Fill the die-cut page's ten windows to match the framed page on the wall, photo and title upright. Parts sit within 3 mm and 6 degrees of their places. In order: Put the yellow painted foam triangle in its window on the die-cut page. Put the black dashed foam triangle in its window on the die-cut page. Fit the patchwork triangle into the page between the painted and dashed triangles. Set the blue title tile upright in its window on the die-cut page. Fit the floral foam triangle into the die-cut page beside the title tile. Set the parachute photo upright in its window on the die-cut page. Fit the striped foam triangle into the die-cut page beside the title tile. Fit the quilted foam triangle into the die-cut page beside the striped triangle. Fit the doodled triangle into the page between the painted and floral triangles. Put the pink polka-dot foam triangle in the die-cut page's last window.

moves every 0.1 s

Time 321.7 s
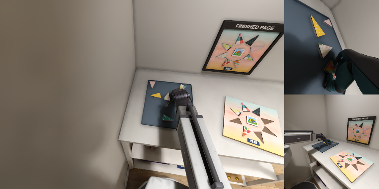C552 R560695389535593506486500599013t517526604i517572605m507536587r491531578l482532570e550643335

R502500500t500503498i501495498m500498496r500499496l502499496
R502499500m500498496r500499496
R501496500t501505499i501495499m500498496r500499496l502499496
R501492500m500498496r500499496l501499496
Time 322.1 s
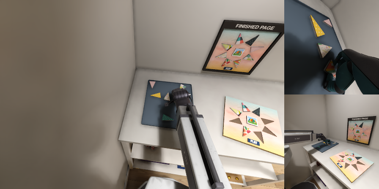C552 R560694388535593505486500599012t517526604i517570604m507534582r492530575l483531566e550642335

R501486500m500499496r500499496l501499496
R502481500t500505498i500495499m500499496r500499496l501499496
R501487500m500499496r500499496l501500497
R501496500m500499496r500499496l501500497
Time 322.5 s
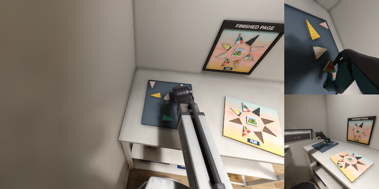C552 R560688388535593505485500599010t517526604i517570605m507532577r492529570l484530561e550637334

Rt500505498m500499496r500499496
hold
R504499499500501501500m500500497r500500496l500501499
R519497492501508503500
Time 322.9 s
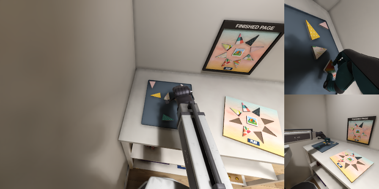C552 R561688388535594505486500599010t517526604i517570605m507532573r492528567l484530558e550637334

R537496484503515505500
R549497481502520504500m500501498r500500497l500500499
R555499481500523503500
R556500480500523503500
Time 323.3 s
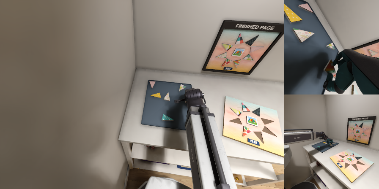C552 R577687381530595499510498599010t517526604i517570605m507532571r492528565l483531557e562636329

R556500477500523502500
R555500474499523501500
R553500473499523501500
R552500471499522501500
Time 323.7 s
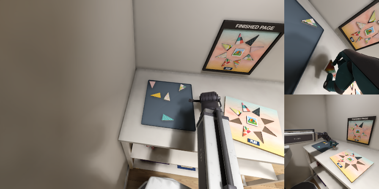C552 R601687370524597490543499590011t517526604i517570605m507533570r492528564l483531556e575635325

R552501470499522500500
R552501469498522500500
R551500467497522499500
R549500465497522499500
